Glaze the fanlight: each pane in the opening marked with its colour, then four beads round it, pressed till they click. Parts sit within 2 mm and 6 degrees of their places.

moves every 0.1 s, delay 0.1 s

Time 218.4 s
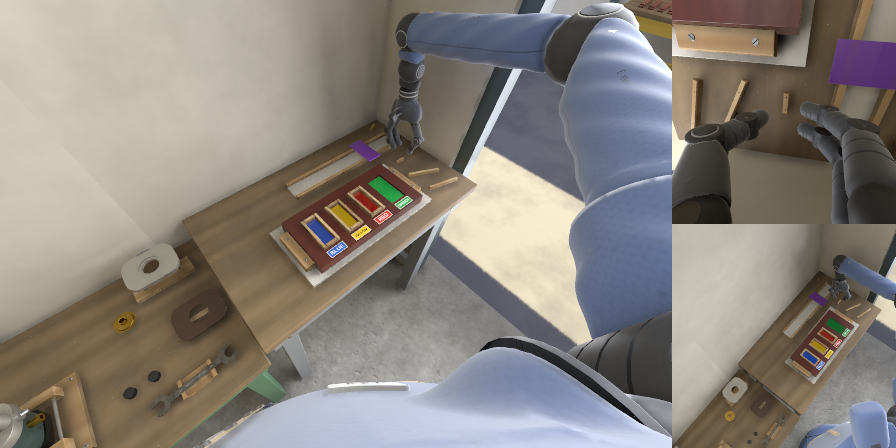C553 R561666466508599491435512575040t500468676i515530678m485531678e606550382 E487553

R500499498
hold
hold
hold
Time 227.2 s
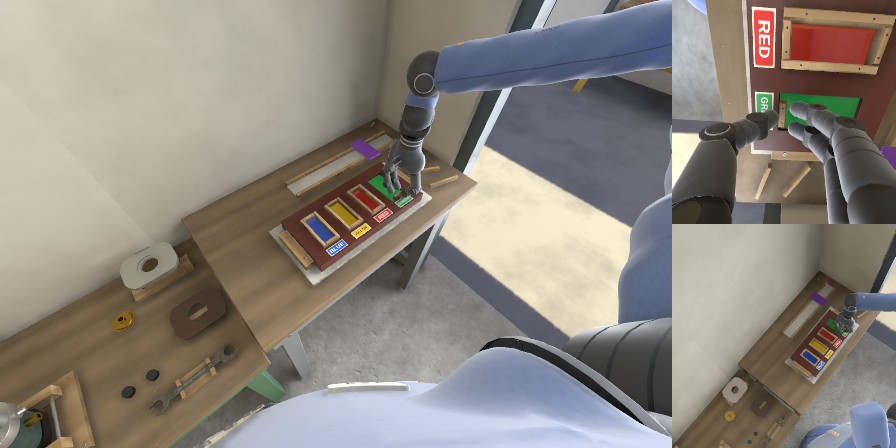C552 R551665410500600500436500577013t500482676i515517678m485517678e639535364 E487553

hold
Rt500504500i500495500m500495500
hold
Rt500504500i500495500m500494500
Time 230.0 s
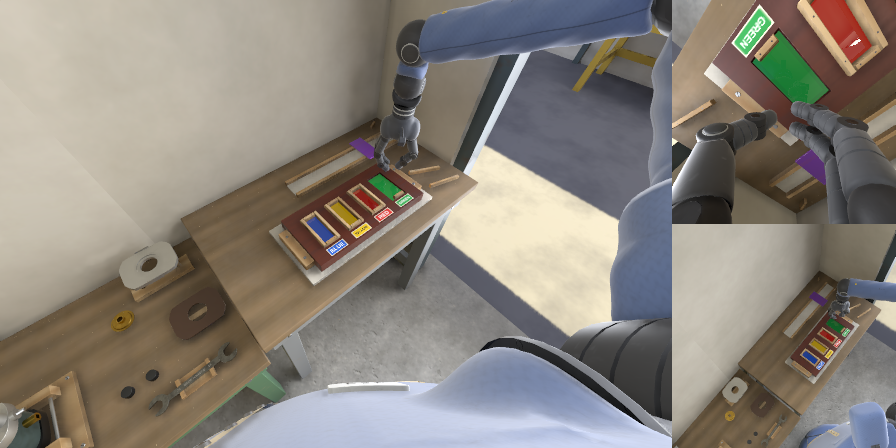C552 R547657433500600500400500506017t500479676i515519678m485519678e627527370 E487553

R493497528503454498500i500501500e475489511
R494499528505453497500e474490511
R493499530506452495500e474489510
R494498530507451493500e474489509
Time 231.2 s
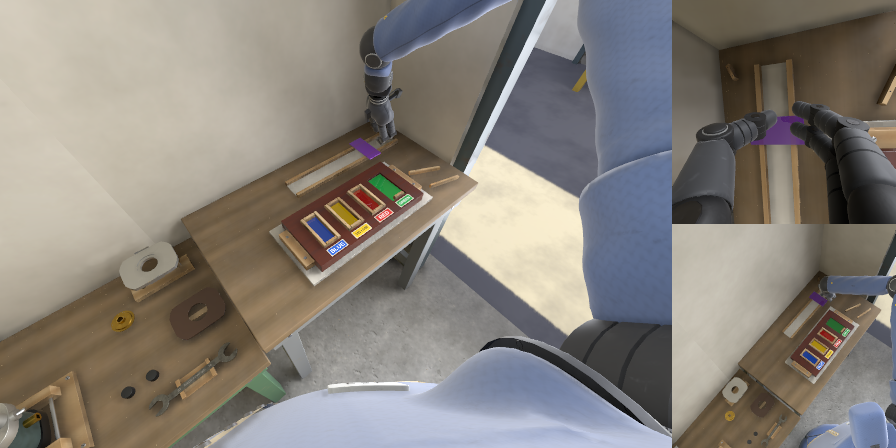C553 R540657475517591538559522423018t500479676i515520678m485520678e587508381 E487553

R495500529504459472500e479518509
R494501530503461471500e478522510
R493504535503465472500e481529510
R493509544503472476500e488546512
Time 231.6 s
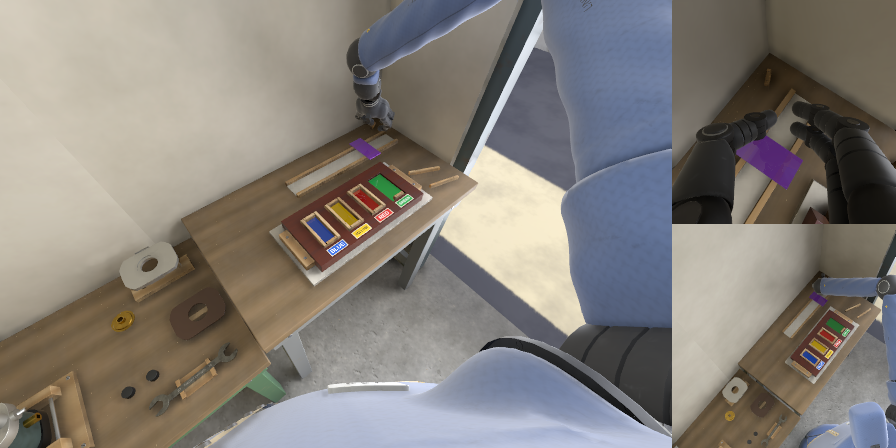C552 R538657489524580555596491472018t500479676i515520678m485520678e577512384 E487553

R496513548505481481500e493557512
R499517541507491488500e496558509
R501517529508498495500e499551506
R501511518507500498500e501537502
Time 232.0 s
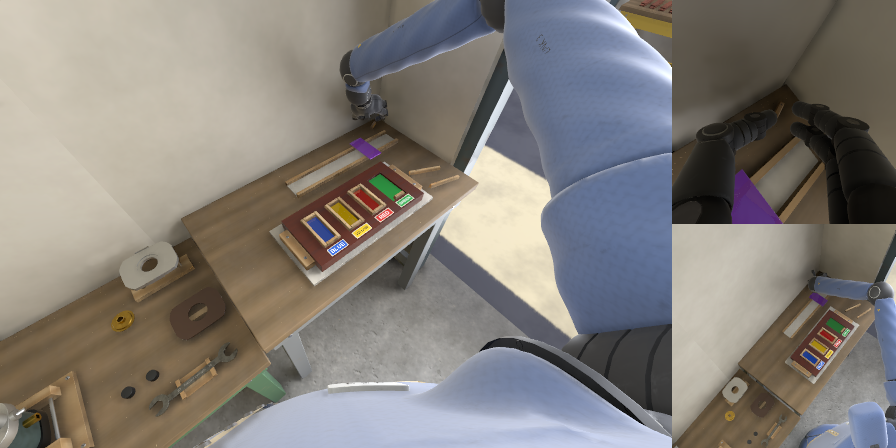C553 R536663509528571565595469493018t500479676i515520678m485520678e573532388 E487553

R501505508e500525503
R500501502
hold
hold
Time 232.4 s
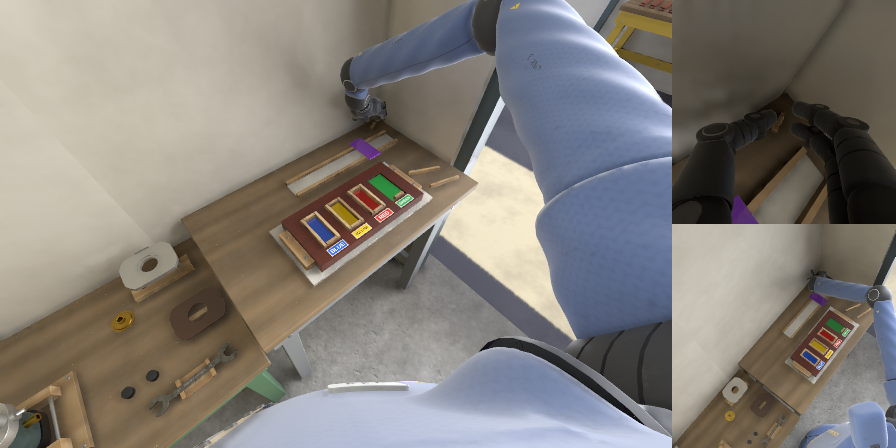C553 R536666513529567568594468492018t500479676i515520678m485520678e573541389 E487553

hold
hold
hold
R501498498
hold
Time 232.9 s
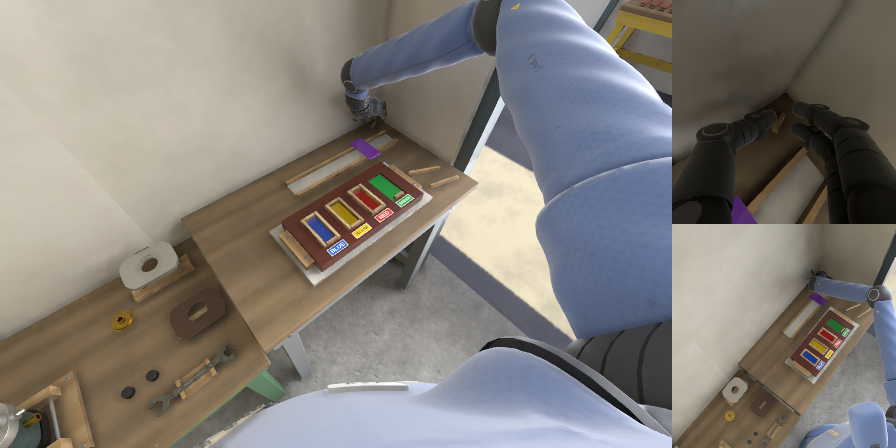C553 R537666513529567568594468492018t500479676i515520678m485520678e574541389 E487553

hold
R499498499
hold
R499500500
R501504503e500517502
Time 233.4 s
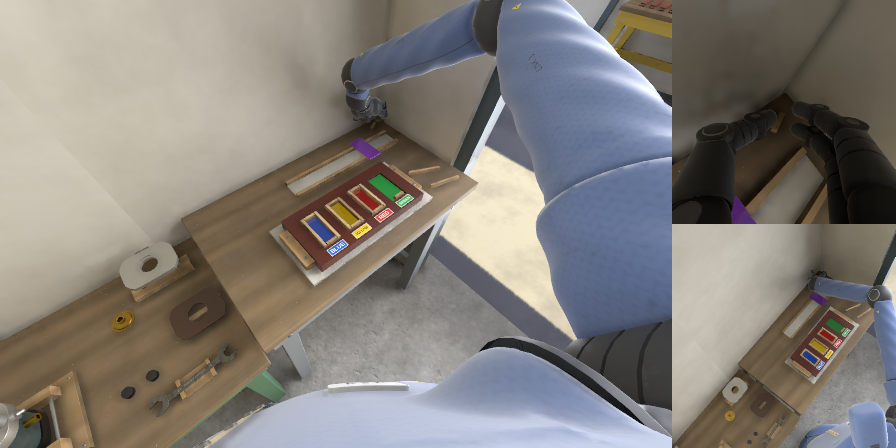C553 R537666513529567568594468492018t500479676i515520678m485520678e574541389 E487553

R503509506e504526501
R505515506e505531500
R503517505501499500500e503531499
R502513504e501525499
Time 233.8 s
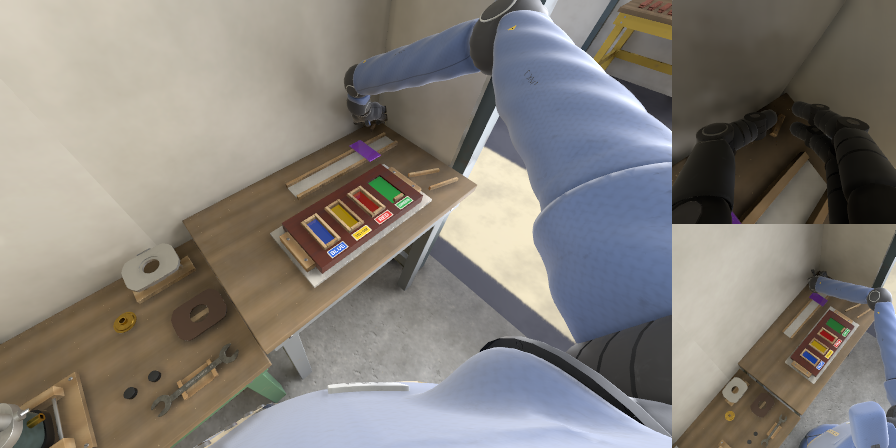C553 R538674516529567568594468492018t500479676i515520678m485520678e576553389 E487553

R500509501e499521499
R500505499e499518499
R500501499e500514499
R500500498t500499501e500510499
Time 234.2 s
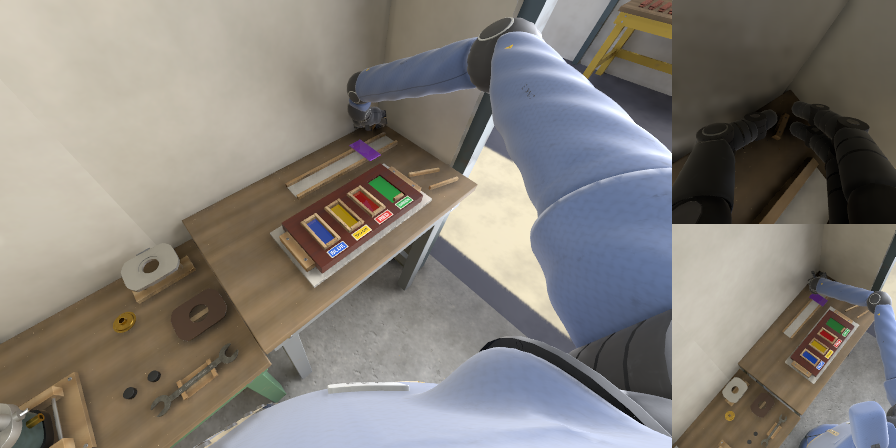C553 R539678517529567569594468492018t500479676i515520678m485520678e577558389 E487553

hold
hold
hold
R499500499t500504501i500495500m500494500
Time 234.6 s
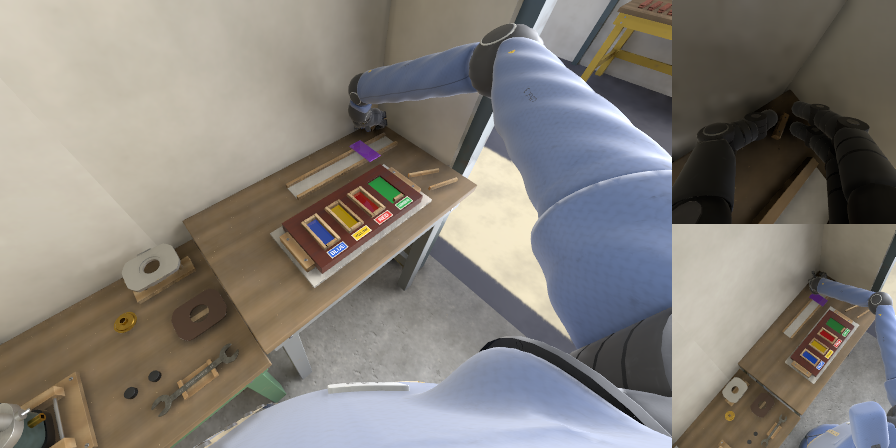C552 R539679517528567569595468492018t500480676i515520678m485520678e579559389 E487553

hold
Rt500504500i500495500
Rt500505500i500495500m500494500
Rt500505500i500495500m500494500
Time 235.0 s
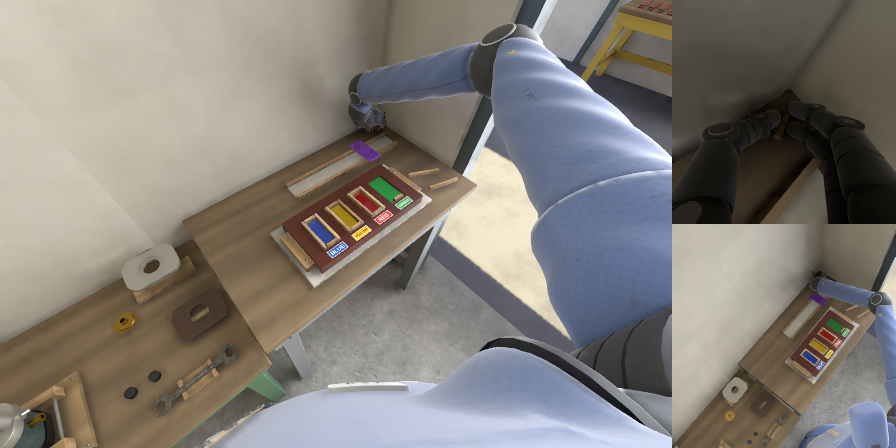C553 R539679517528567569595468492007t500485677i515514678m485514678e579559389 E487553

Rt500505500i500495500
Rt500500499i500495500m500499499
Rt500502499i500499499m500497498
Rt500505498i500498499m500494498
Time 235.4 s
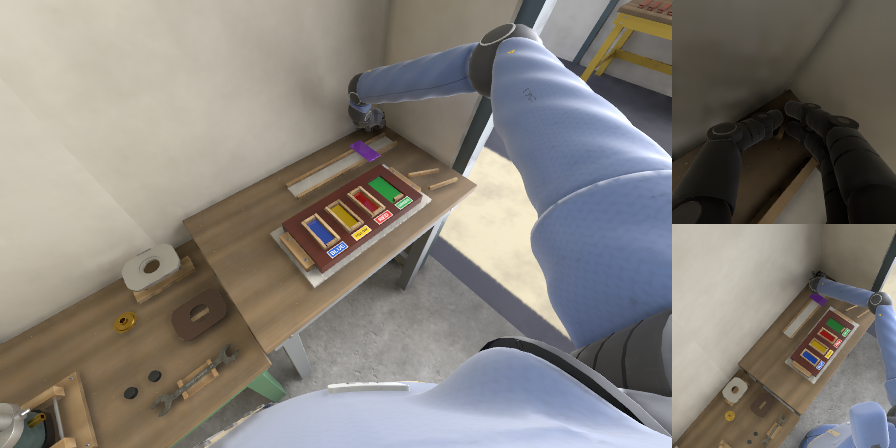C552 R539679517528567569594468492002t500487676i515509678m485513679e578560389 E487553

Rt500508497i500497498m500492497
R499498499
R499493499t500505498
R499487498
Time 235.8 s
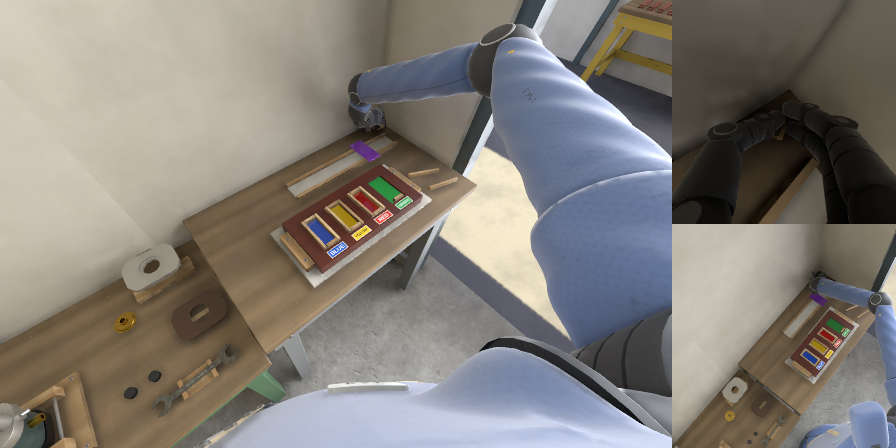C553 R539679517528567569594468492000t500490676i515507676m485513679e578559389 E487553

R499480498t500502499i500501500
R501478493t500501500i500502501m500494498
R507480482
R513486470500502500500
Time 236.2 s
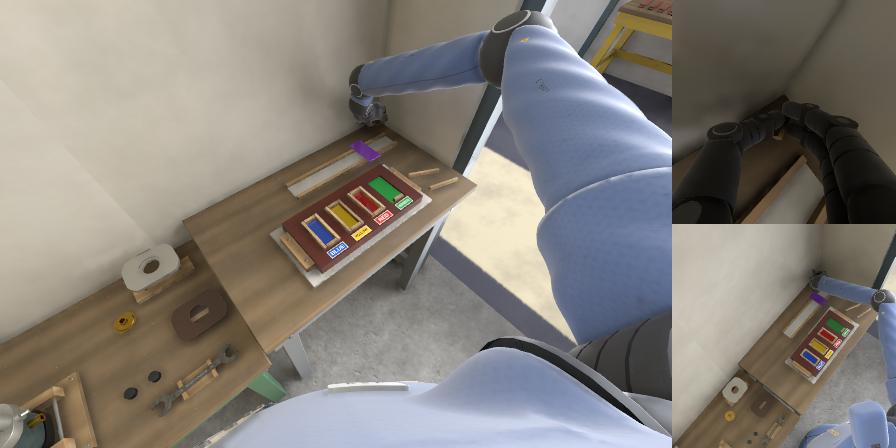C553 R540671515528567569594468492000t500489676i515507677m485513679e581555388 E487553

R519493459500505500500t500503499m500494498
R521497453500507500500t500504498
R523500450499509499500t500505498i500499499m500493498
R523500450499510499500
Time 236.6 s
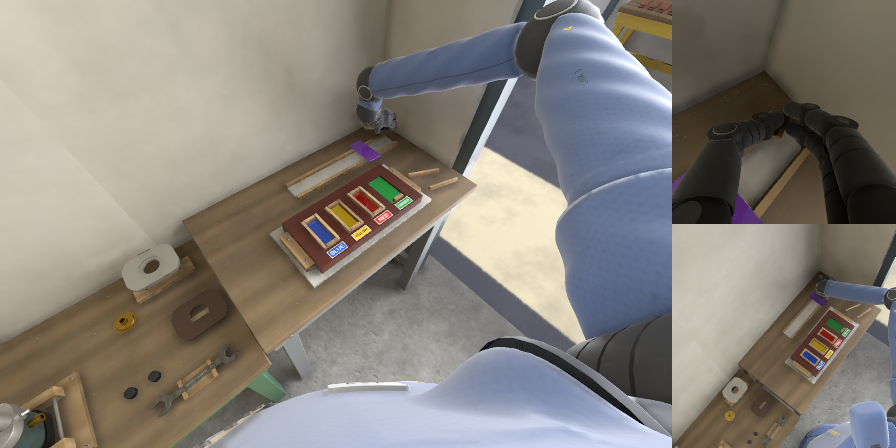C553 R548669497533566567594469485000t500489676i515508677m485513679e595550386 E487553

R522500450499510500500t500506498i500498499m500492497
R522500450499510500500
R522501451499509499500e513504496
R519504457500507499500t500505498m500491497e509503496
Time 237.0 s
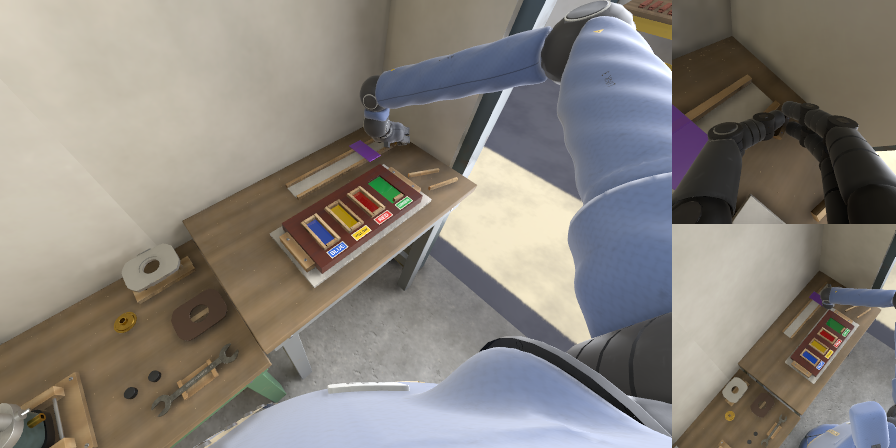C552 R558669476541567562591469473000t500490676i515506676m485513679e605550382 E487553

R515510468500505499500
R509515479499503499500
R504517490t500504498i500501500m500492497
R500515497t500502499i500502501m500494497
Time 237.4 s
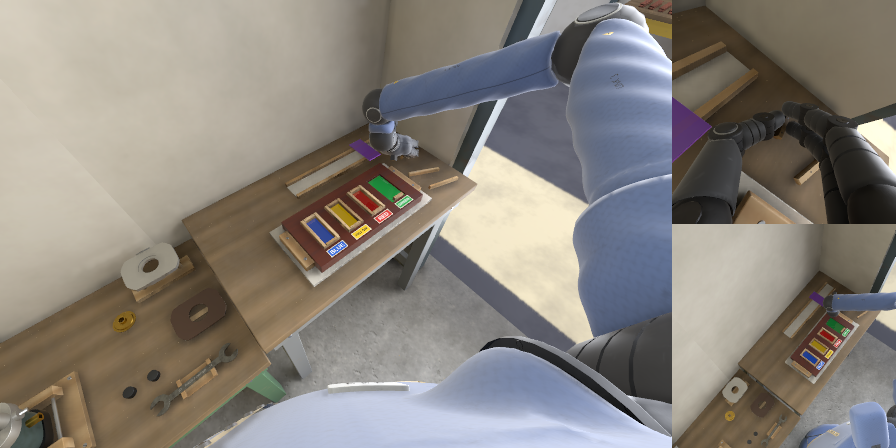C552 R564674465545567559589468468000t500489676i515506676m485513679e609551381 E487553

R499510499t500501499i500503501
R499506498i500502501m500494498
Rm500495498
Rt500503499
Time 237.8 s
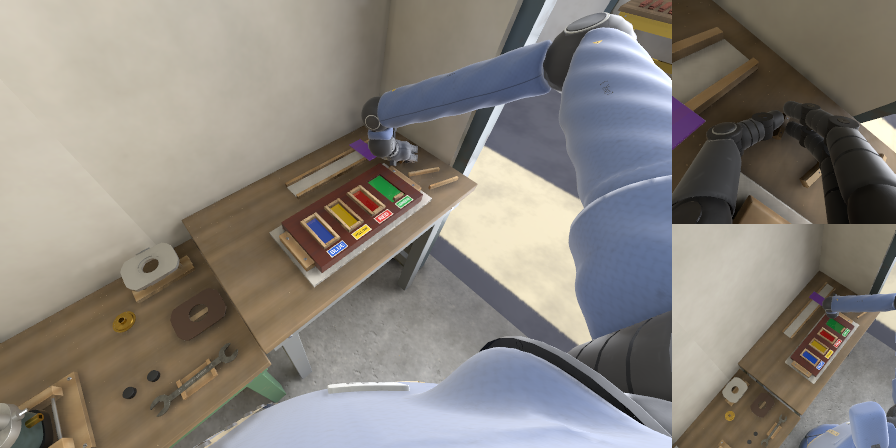C552 R564678465545567559589468468000t500488676i515509677m485512679e608553381 E487553

Rt500504499m500494498
Ri500499500
Rt500503499m500496499
Rt500500499i500499500m500499500
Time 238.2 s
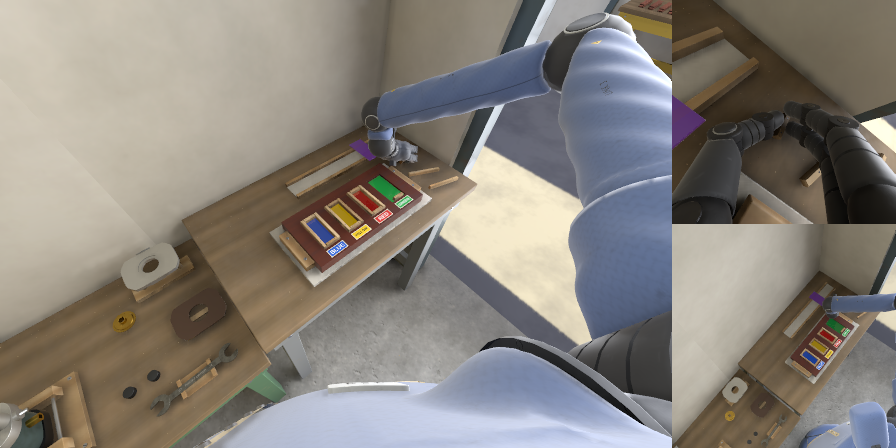C552 R564678465545567559589468468000t500488676i515508677m485512679e608553382 E487553

Rt500498500i500502500m500501500
Rt500497500i500504500m500503500
Rt500496500i500505500m500504500
Rt500494500i500508500m500507500
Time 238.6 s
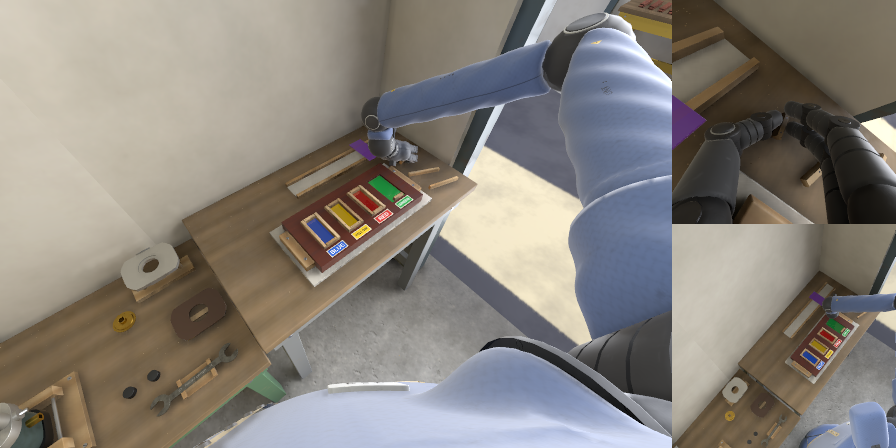C552 R564678465545567559589468468004t500486677i515510677m485513678e607553382 E487553

Rt500493500i500509501m500509500
Rt500493500
Rt500493501m500503500
Rt500493502m500499500
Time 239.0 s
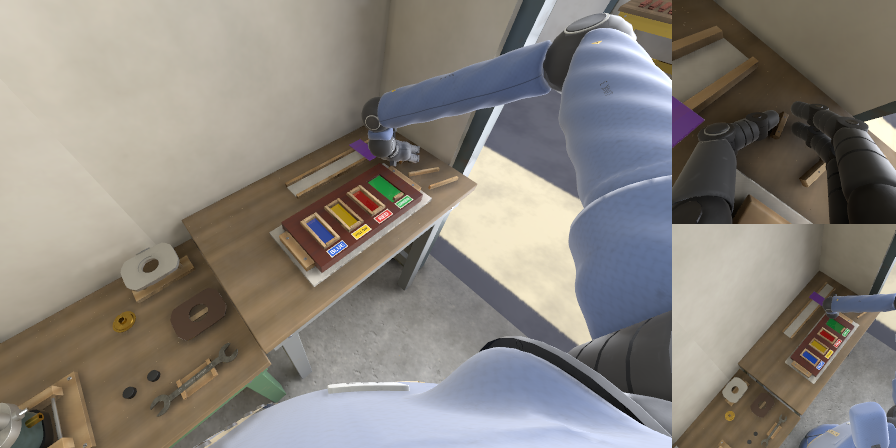C552 R564678465545567559589468468017t500481675i515519678m485522678e608554381 E487553

Ri500501500m500499500
R498498499t500493502i500501500
R499496499
R499491499
